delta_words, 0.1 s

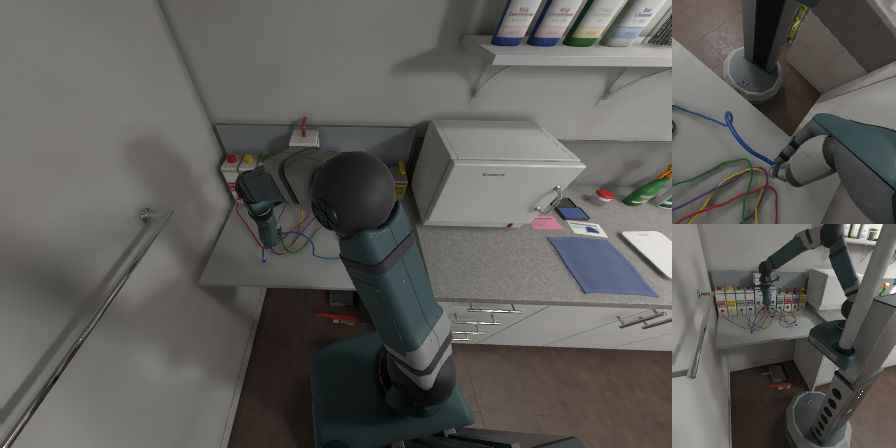R -189 583 459, 3 79 62, -8 62 -78, 0, tips 16 37 125, 16 53 126, 6 45 63. Base. Head -10 49. Camera 1661, 0 76 65, 100 0 0

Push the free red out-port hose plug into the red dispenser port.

R left 39 down 14 away 1 tipaway 2 ccw 5 tipleft 2t503528488i506471486m500500500 B500500500 E499500
